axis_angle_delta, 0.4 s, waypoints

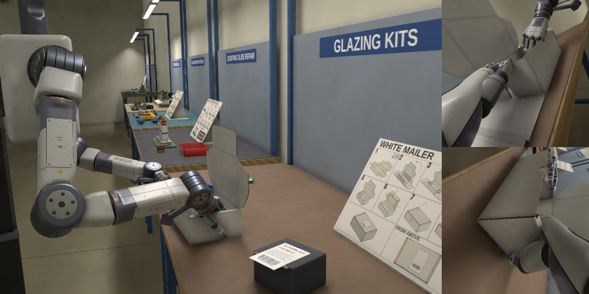R 444 -296 20, 55 -11 -83, 22 97 1, 12, tips 12 38 124, 21 64 124, 4 66 124, -12 63 121, -27 65 109. L 448 -31 6, 6 -59 -81, -32 75 -57, 26, tips 48 -106 74, 26 -142 99, 4 -153 102, -17 -145 97, -40 -123 86. Base. Camera -102 -1285 480, 48 86 -18, 87 -49 -3

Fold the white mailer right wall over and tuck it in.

right position: 0.1 -0.2 -0.2; rotation: -0.05 -0.90 0.43 2.2; gripper: 2.3; thumb: 0.4 -1.2 0.0; index: 0.0 0.1 0.1; middle: 0.0 -0.2 0.1; ring: 0.0 0.2 0.0; little: 0.0 0.2 0.0
left position: 0.0 -0.1 -1.1; rotation: 0.71 0.69 -0.15 2.0; gripper: 2.9; thumb: 0.3 0.3 0.3; index: 0.1 -0.2 -0.3; middle: 0.0 0.0 0.0; ring: 0.0 0.9 0.9; little: 0.0 0.1 0.1
base: 0.0 0.0 0.0
